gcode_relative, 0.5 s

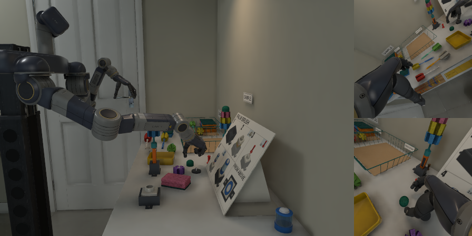R 673 3 825, -17 40 -90, 92 38 0, 57, tips 15 11 124, 24 83 125, 7 83 125, -10 40 66, -21 39 60. L 292 407 1070, 0 0 -100, -100 0 0, 96, tips 15 12 123, 21 -106 124, 4 -106 125, -13 -107 122, -28 -104 102. Base. Camera 572 -1153 1204, 3 98 -17, 100 -3 -2

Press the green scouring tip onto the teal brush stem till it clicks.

T1 G91 G1 X-7.8 Y16.2 Z-37.9 A0.3 B-0.3 C0.0 S57.4
